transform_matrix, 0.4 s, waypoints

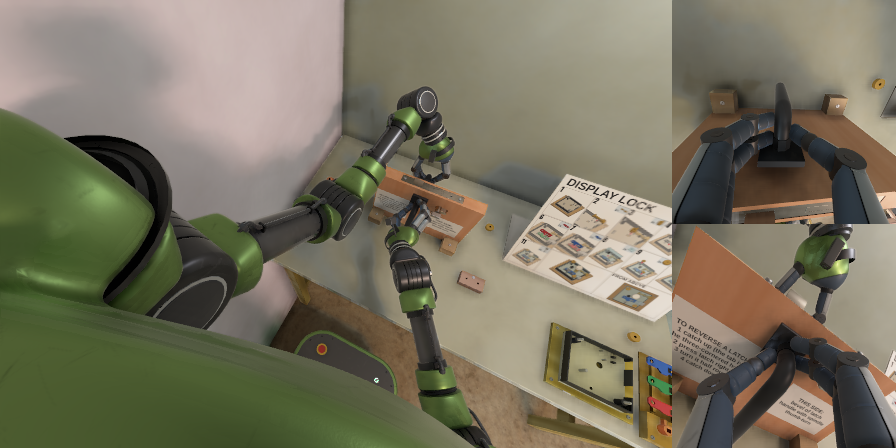R 575 21 151, 100 0 0, 0 -74 67, 14, tips 0 -16 144, 12 15 145, -12 14 145. L 678 19 159, -8 -13 -99, -1 -99 13, 11, tips 0 12 144, 12 -16 146, -12 -16 146. Base. Camera 91 30 825, 43 22 -88, 46 -89 0
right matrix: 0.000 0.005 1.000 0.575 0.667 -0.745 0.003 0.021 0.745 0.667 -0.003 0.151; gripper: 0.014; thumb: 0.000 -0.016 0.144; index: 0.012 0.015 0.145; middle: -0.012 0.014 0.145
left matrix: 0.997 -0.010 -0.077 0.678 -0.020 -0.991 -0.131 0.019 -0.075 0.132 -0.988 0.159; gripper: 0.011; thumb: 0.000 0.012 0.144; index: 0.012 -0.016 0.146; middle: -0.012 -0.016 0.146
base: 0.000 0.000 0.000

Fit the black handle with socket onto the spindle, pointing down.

right matrix: 0.002 0.001 1.000 0.582 0.667 -0.745 -0.001 0.020 0.745 0.667 -0.002 0.152; gripper: 0.021; thumb: 0.000 -0.020 0.146; index: 0.012 0.019 0.147; middle: -0.012 0.017 0.147
left matrix: 0.996 -0.010 -0.089 0.674 -0.022 -0.991 -0.130 0.018 -0.087 0.131 -0.988 0.160; gripper: 0.001; thumb: 0.000 -0.015 0.127; index: 0.012 0.008 0.135; middle: -0.012 0.008 0.135
